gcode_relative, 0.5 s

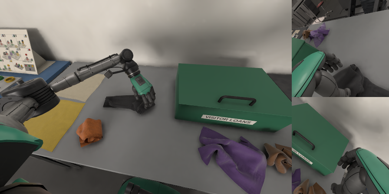R 427 -374 283, 0 0 -100, 98 21 0, 47, tips 15 16 124, 21 78 125, 4 78 125, -13 78 122, -27 80 109. L 465 180 52, 1 1 -100, 48 88 1, 56, tips 15 -11 124, 21 -83 125, 4 -83 125, -13 -83 122, -28 -86 109. Base. Head 19 40. Camera 141 28 478, 62 25 -74, 32 -95 -5

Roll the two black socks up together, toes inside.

T1 G91 G1 X0.0 Y0.0 Z0.0 A0.0 B0.0 C0.0 S46.8
T2 G91 G1 X0.4 Y1.2 Z-18.6 A-0.4 B-0.1 C0.0 S57.0
T2 M100 (little) 0.9 1.0 0.0
